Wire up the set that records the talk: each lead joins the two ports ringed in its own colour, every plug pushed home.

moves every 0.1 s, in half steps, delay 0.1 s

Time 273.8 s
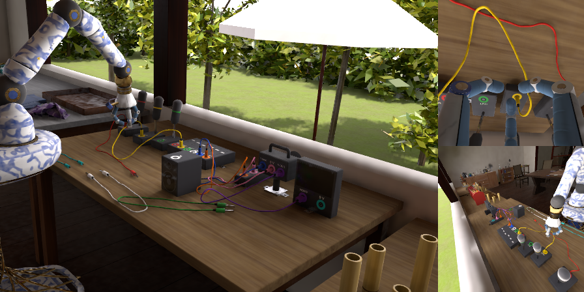C518 R412628692507600506458498591028t500478633i519511632m481511632e369510641

R529500376461490482500
R526502375462492484500
R528504374463492486500
R528508374464492488500
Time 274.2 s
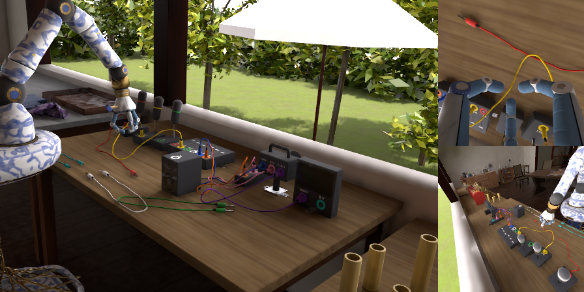C518 R418628663519596480453527584028t500478633i519511632m481511632e365508640

R526518379467492488500
R525536389471494488500
R521552407476496490500
R515562435481496494500
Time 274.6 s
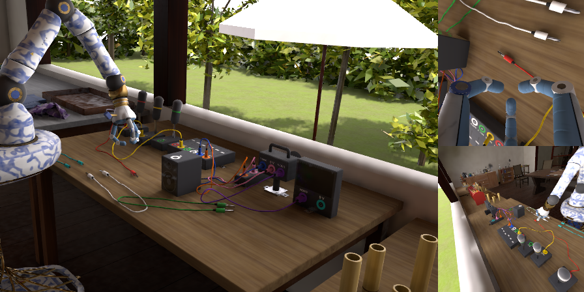C518 R424634638529588461452548573028t500478633i519511632m481511632e367512645

R510564459487498498500
R506552481495498498500
R501534493
R499514498
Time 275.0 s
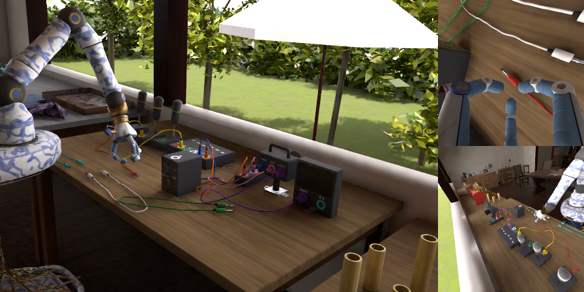C518 R426646630530584455452554569028t500478633i519511632m481511632e372521653

hold
hold
hold
hold
R503514496500504500500
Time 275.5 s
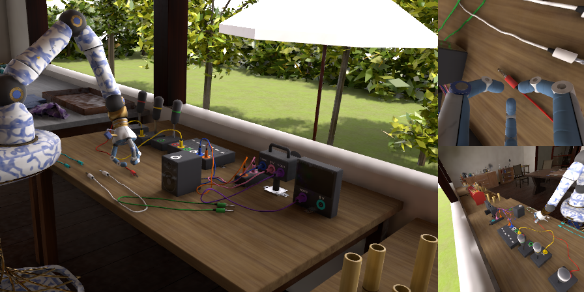C518 R426647630531584455452554569028t500478633i519511632m481511632e372521654

R506526494499506498500
R504528495499506498500
R503522496
R502520499
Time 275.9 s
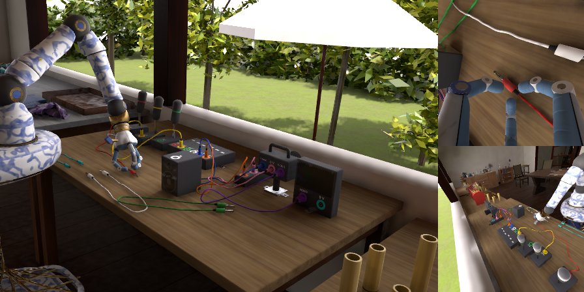C518 R427653628530584454455555571028t500478633i519511632m481511632e375526657

R500518500
hold
Ri500502501
Ri500503502
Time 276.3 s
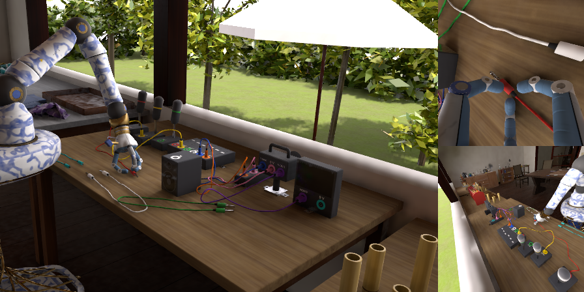C518 R427654629529584454455554571026t500478633i518509631m481509632e375527658

Rm501503502
R501506497
Ri500504502
R503508496t500503500i498502501m503501501
Rt500505500i496500501m505499501
Rt500505500
Rt500504500i496500501m505499500
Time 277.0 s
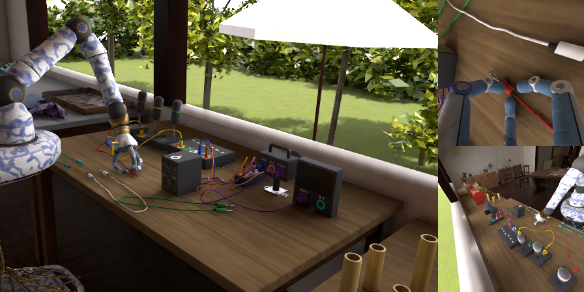C518 R427654629529584454455554571021t500482633i517508632m484508632e375527657

Rt500499500i495499500m505499500
Ri495499500m505499500
Ri495499500m505498500
R501506497i495500501m500501500
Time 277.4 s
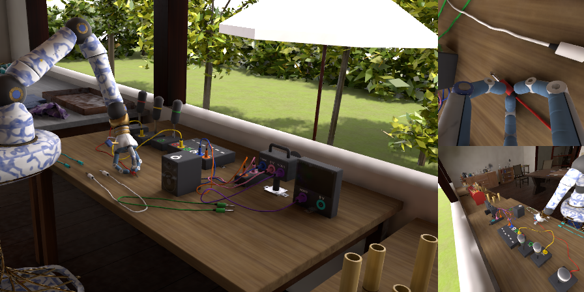C518 R427654629530584454455554571015t500482632i513505632m488506633e375528658

Ri495500501
Ri495499501
Rt500501500i499501499m502501499
Rt500504498i496499496m506499497
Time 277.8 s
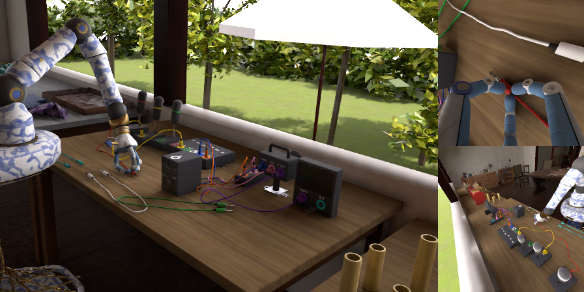C518 R427654628530584454455555571013t500481632i509504633m487505632e375528658

R503502496
R501492497
R501478497t500501500
R500468500t500502500i495499498m504498498
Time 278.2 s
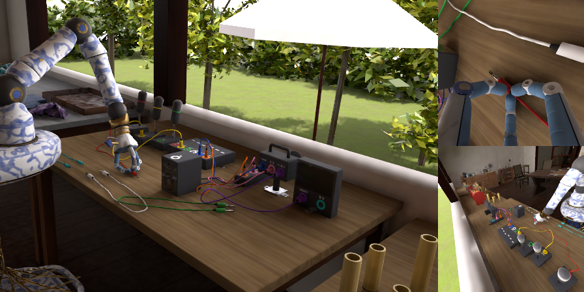C518 R427653628530584454455555571008t500485630i509504631m490505631e375526657

R500464500i494498497m505498498
R500468500t500503499m506498497
R500476500t500503499i493497496m507497496
R500486500t500503499i492497496m508497496
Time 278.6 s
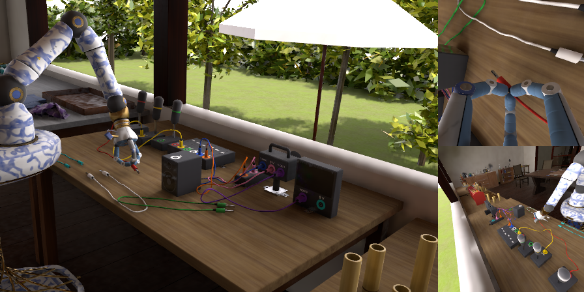C518 R427646628530584454455555571005t500487630i508503631m491504631e372520652

Rt500503499i491497495m508497495
Rt500503499i490497494m509497495
Rt500504499i489497493m510497494
R500498500i489496493m511496493
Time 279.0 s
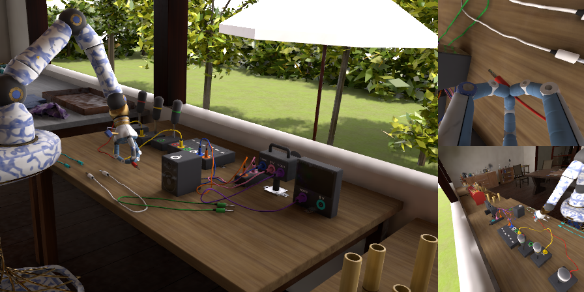C518 R427645628530584454455555570002t500490629i507501632m491502631e372520652

R502480504503502501500
R504462507504502500500t500504498i488496491m512496492
R508448511513504500500
R513438520524506498500
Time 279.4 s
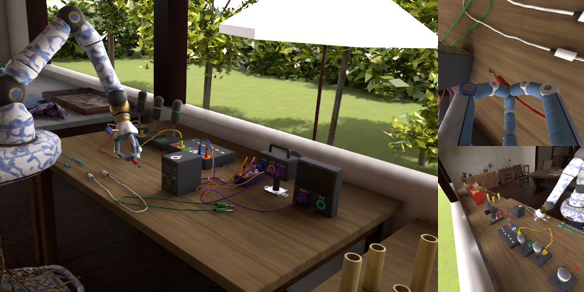C518 R428639630529585456456553573002t500490630i507502632m491502632e370514645

R519432526533508498500i487495491
R522430533540512499500
R531436545549516503500
R538442554555516505500t500505498m513495492
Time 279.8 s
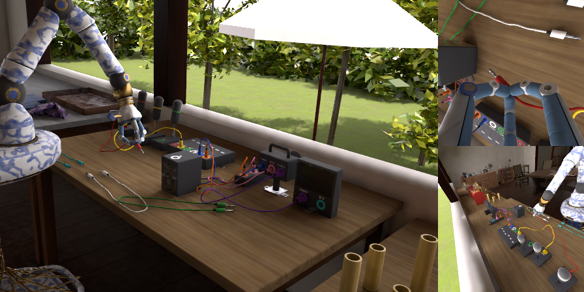C518 R432624637527594479463531588002t500490630i507501633m491502632e366503627

R542452561558518507500
R542460566560518511500m513495491
R545470567559518514500t500505497i486495490
R546476569559518516500m513495490
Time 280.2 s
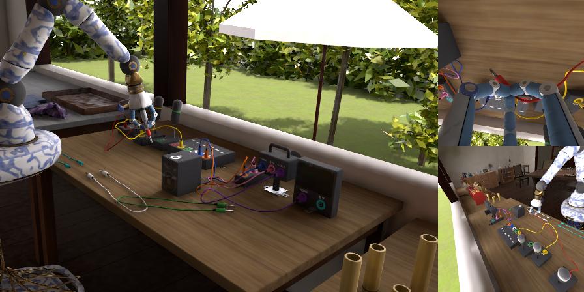C518 R441614652520596517476489596001t500490631i507501633m492502633e372504614

R548478572560518518500
R551478575560516522500
R552480576556514524500
R551486579552512525500e572566473
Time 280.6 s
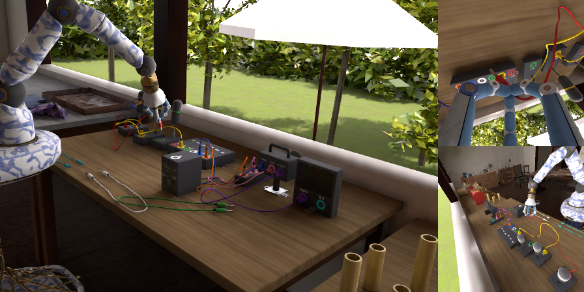C518 R451608669510584553493447585001t500490631i507501633m492502633e386513604

R549504578544510522500
R546528573534508518500
R534556555519504510500
R519574535
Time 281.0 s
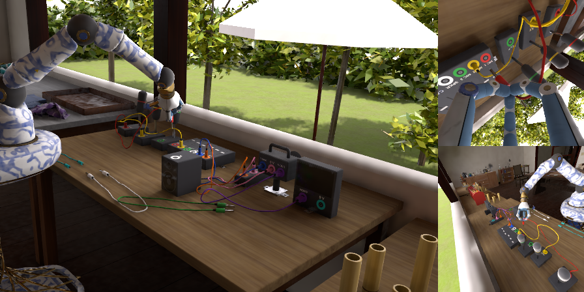C518 R461611686503567574508426567001t500490631i507501633m492502633e400529604

R508568519
R501550506
R498526501
hold
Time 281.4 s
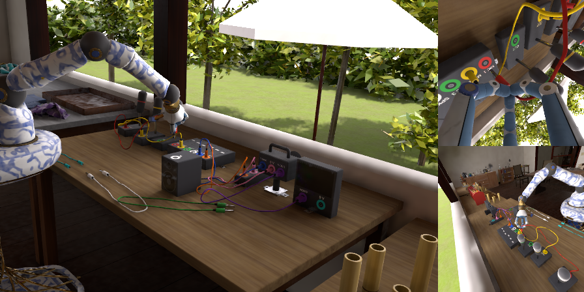C518 R463623690503566575508425566001t500490631i507501633m492502633e405537605

hold
hold
hold
hold
